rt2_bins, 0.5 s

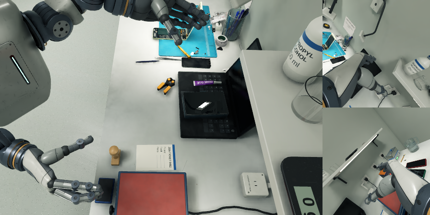R 423 31 270, 47 88 -7, 88 -46 7, 96, tips 15 -12 123, 21 106 124, 4 106 125, -13 107 122, -28 104 102. L 388 357 423, 93 13 -33, 18 -98 13, 96, tips 15 12 123, 21 -106 124, 4 -106 125, -13 -107 122, -28 -104 102. Camera 651 -15 775, -37 42 -83, 70 71 4

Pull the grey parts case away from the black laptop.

0 129 127 128 128 128 128 0 128 128 128 128 128 128 128 128 128 128 128 128 128 128 128 128 128 91 128 128 128 0 128 128 128 128 128 128 128 128 128 128 128 128 128 128 128
